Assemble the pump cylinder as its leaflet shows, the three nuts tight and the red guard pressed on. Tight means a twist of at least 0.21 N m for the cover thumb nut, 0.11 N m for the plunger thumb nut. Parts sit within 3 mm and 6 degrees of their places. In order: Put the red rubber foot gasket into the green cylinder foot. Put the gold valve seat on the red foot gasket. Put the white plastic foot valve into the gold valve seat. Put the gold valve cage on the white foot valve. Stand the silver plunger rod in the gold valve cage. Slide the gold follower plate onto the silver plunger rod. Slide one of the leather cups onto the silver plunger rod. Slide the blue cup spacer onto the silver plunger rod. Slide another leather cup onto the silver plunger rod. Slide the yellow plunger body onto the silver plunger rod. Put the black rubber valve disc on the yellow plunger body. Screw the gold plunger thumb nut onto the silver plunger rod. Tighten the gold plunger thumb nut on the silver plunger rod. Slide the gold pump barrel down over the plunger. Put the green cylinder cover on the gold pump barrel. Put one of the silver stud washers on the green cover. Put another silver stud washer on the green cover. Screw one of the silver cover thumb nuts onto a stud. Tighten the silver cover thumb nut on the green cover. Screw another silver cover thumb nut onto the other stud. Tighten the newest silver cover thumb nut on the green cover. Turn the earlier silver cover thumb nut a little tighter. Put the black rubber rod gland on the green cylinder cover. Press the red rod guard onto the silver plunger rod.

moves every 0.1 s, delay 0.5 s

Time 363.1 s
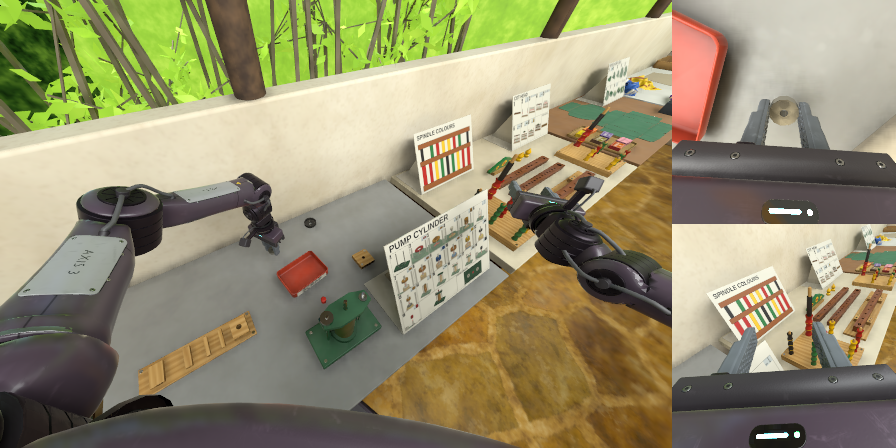C548 R619591362534517593594500466061e629557228 L442670369500600500412500548031e415566309

L539474473e513483506
L539474472500499500500e520475507
L539475472e522472507
L538476472499499500500e523477506
L538476472e525479505
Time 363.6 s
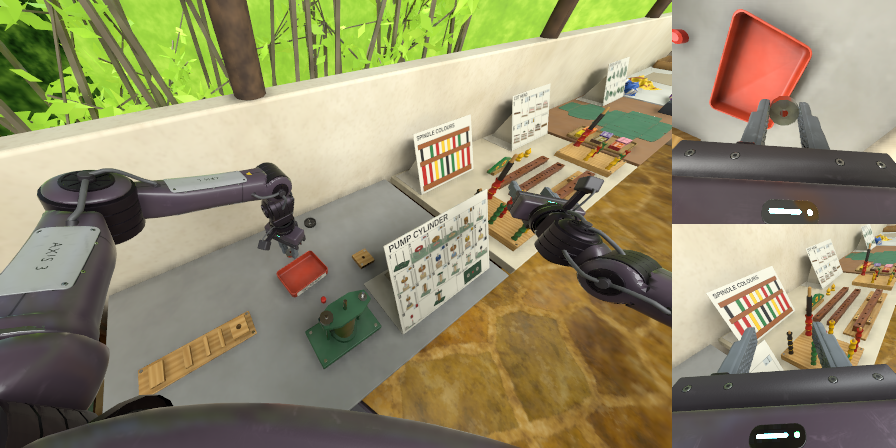C548 R619591362534517593594500466061e629557228 L463654355500600500411500546031e411558308

L538477471500499500500e527480504
L538477471500498499500e528484503
L539477471e530482501
L539477471e534482500
L536478473500499500500e533486499
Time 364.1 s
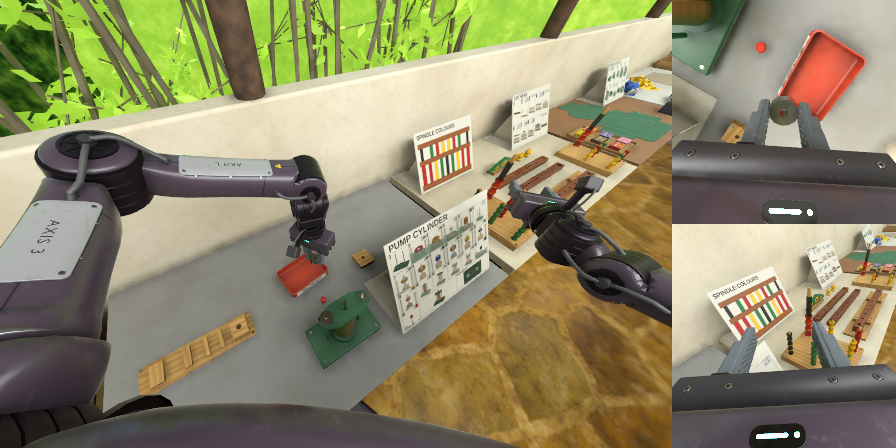C548 R619591362534517593594500466061e629557229 L485641340500600500411500545031e420546312

L532481476e530490498
L525484482
L516488488
L508493493
L502496496
